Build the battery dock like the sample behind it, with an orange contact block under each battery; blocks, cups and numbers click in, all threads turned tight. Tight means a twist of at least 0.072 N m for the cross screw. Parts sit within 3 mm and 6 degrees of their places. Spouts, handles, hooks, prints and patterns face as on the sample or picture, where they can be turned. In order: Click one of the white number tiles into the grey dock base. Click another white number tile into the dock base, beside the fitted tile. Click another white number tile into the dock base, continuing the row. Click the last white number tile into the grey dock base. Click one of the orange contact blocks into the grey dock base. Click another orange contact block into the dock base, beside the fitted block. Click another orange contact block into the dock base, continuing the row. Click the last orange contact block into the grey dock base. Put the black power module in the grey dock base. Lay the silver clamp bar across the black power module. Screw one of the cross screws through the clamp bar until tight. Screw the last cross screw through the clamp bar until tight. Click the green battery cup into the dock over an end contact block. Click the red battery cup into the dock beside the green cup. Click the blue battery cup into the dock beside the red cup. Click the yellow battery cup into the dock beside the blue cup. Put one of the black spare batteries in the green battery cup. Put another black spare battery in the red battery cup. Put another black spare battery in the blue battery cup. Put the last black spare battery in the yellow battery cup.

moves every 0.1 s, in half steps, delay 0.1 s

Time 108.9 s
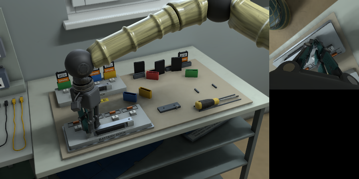C533 R455651427500600500406500534015e565567467

R489500500500396500500
R488500498500396500500
R489500496500396500500
R491498495500396500500
R494500493500396500500
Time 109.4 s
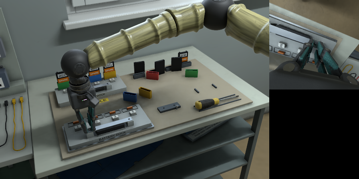C533 R452651427501600500419500441015e563573467

R493502491499396502500
R495504492500402500485
R498502493500438500500
hold
hold
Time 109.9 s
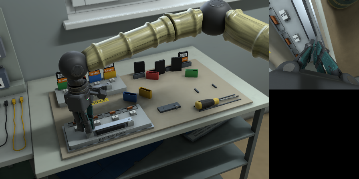C533 R451651425500600500473500404008e562577467

R500500500500508500500
R501500503500544500500
R503500508500582500500
R505500508500600500500
R508500507500604500500
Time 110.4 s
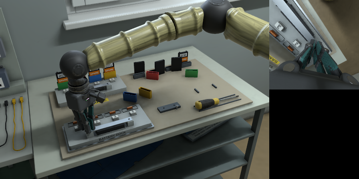C533 R452651427500600500429500429008e563574467

R509500505501604498500
R509500504501604498500
R510500502501604498500
R511500500500604500500
R511500498501604498500
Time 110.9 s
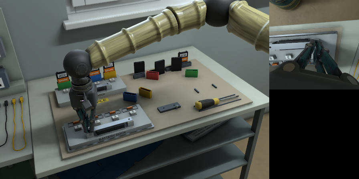C533 R454651427500600500402500519008e565568467

R510500495501604498500
R509500493501604498500
R509500493500604500500
R508500490500604500500
R506500490500606500500
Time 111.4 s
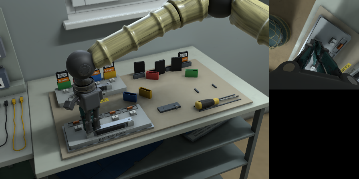C533 R456651426500600500460500592008e565560464

R504500489500604500500
R501500487498604499500
R499500487500606500500
R498500489500606500500
R495500490500606500500
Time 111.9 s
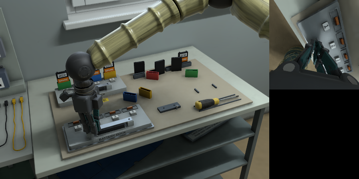C533 R456651423500600500554500584008e563551458

R493500491500608500500
R492500493500610500500
R490500494500612500500
R489500496500612500500
R488500498500614500500
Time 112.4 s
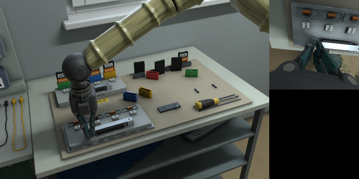C533 R454651422500600500600500498008e558541449

R489500500500614500500
R490500503500614500500
R492500505500616500500
R493500506500602500500
R495502502501558498500
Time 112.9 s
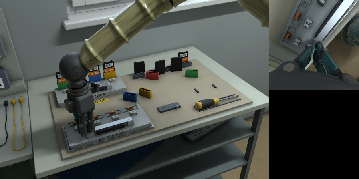C533 R451651423500600500549500413008e554532437

hold
R499500497500502500500
hold
hold
R499500497500498500510
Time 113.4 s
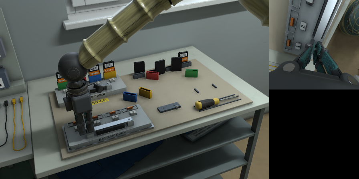C533 R451651423500600500541500409008e553531435

R499500497500498500507
hold
hold
R500502500497486501500
R504500495497442501500
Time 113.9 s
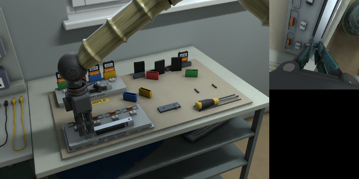C533 R451651423500600500545500411015e553532436

R507500492500402500500
R509498493500388500500e517530545
R510500495500386500500e519534546
R511500498500386500500e521536547
R511500500498386499500e519540546
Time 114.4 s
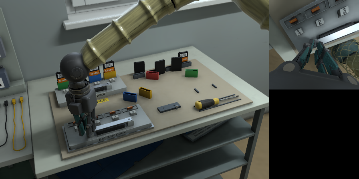C533 R453651422500600500599500489015e558540448

R510498502498388499500
R510500502500390500500
R511502504499390502500
R510500508499392502500
R507500509500394500500
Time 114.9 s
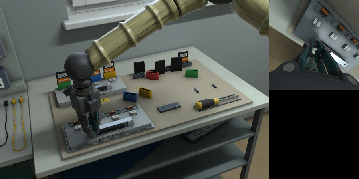C533 R456651423500600500560500580015e563551458

R503500510500394500500
R501500509500396500500
R500500511500396500500
R498500510500396500500
R497502507500396500500
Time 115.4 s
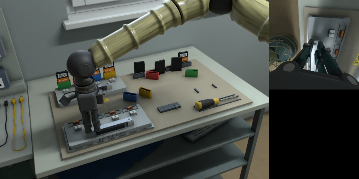C533 R457651426500600500468500595015e565560465

R495500509500396500500
R493500508500396500500
R491500507500396500500
R490500503500396500500
R489500500500396500500
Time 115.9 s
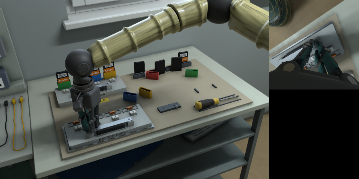C533 R454651428500600500404500526015e565568467

R490500498500396500500
R488500498500396500500
R489498496500396500500
R491500495500396500500
R492502493499396502500
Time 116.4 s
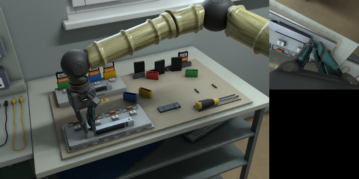C533 R451651427500600500431500428015e563575467

R495502492500396500500
R497502492500416500485
R498502495500456500500
hold
hold
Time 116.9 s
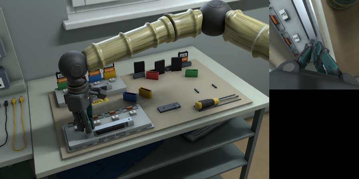C533 R451651425501600500472500404008e562578467

R500500500500520500500
R502500505502560501500
R506500507502592501500
R506502507500602500500
R509502505500604500500
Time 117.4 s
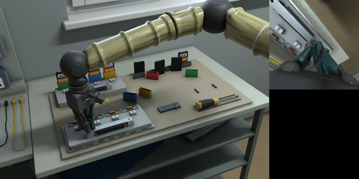C533 R452651427500600500424500435008e563574467

R509502504500604500500
R510500502501604498500
R511500500501604498500
R511500498500604500500
R510500495500604500500
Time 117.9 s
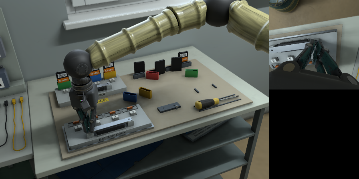C533 R455651427499600500407500536008e565568467

R508500495501604498500
R509500493501604498500
R507500492500604500500
R506500490500604500500
R504500489500604500500
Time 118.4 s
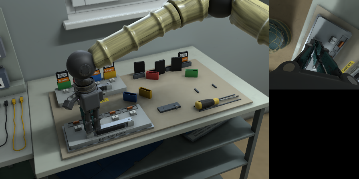C533 R456651426500600500467500595008e565560464

R502500488500604500500
R500500489500604500500
R498500489500604500500
R495502490500606500500
R493502491500608500500
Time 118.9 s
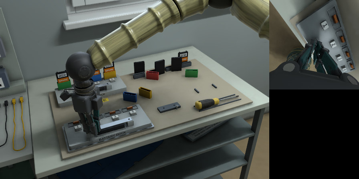C533 R456651423500600500560500580008e562551458

R492502493500610500500
R491502495500610500500
R491502496500612500500
R490502498500614500500
R489502500500614500500
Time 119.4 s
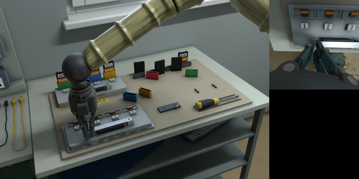C533 R453651422500600500599500489008e558541449

R490502503500614500500
R492502505500616500500
R493502508501616498500
R495502507501586498500
R499502504501538498500
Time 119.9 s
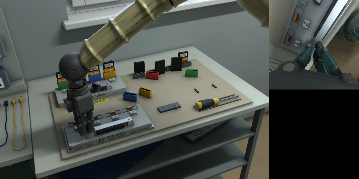C533 R451651423500600500545499411008e554533438

R500502500500508500500
hold
R500500500500500500500
hold
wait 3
R500500500500500500510
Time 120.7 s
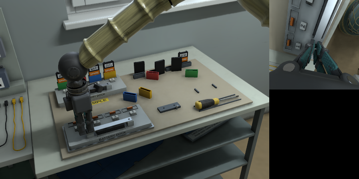C533 R451651423500600499541499409008e553532437

R500500500500500500507
hold
hold
R501500498500478500500
R503500493500432500500
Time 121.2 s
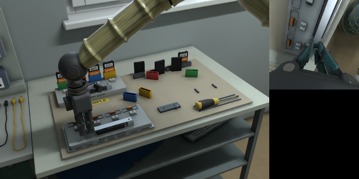C533 R451651423500600500553499415015e554533438

R507498492500398500500
R509498493500386500500
R511498494499386502500
R512500496499386502500
R513500501500386500500
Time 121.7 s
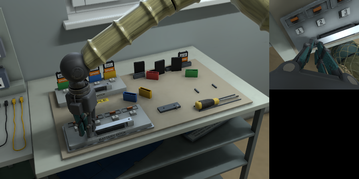C533 R453651422500600500600500493015e559542450

R512502502500388500500
R509502504500392500500
R509500505500392500500
R508500507500392500500
R505500508498392499500
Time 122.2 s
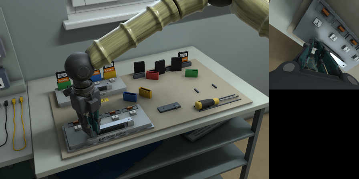C533 R456651423500600500557500582015e563553460

R503500510498394499500
R503500510500396500500
R500500511500396500500
R499500508500396500500
R495500509500396500500
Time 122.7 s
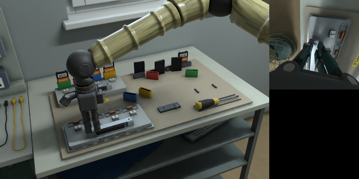C533 R456651426500600500464500593015e565562465

R493500508500396500500
R491500507500396500500
R492500505500396500500
R490500503499396502500
R491500501500396500500
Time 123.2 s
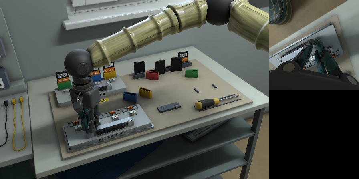C533 R454651427500600500403500522015e565570468

R489500500500396500500
R488500498500396500500
R491502495500396500500
R492500493500396500500
R492500493500396500500
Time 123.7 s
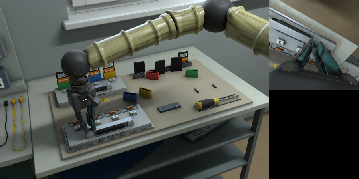C533 R452651427500600500427500432015e563575468

R493502491500396500485
R497502492499424502500
R500500496500464500500
R501500498
R500500500500500500500
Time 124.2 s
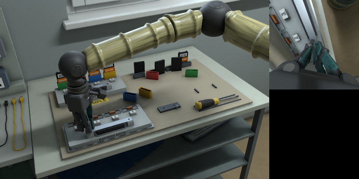C533 R451651425500600500473500404008e562578467

R501500503500528500500
R504500506500570500500
R505500508500596500500
R508500507500604500500
R509500505500604500500
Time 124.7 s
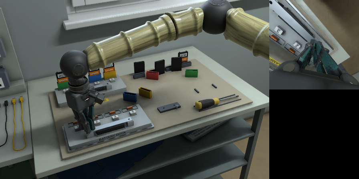C533 R452651427500600499421500438008e563575468

R509500504501604498500
R510500502501604498500
R511500500501604498500
R511500498501604498500
R510500495501604498500
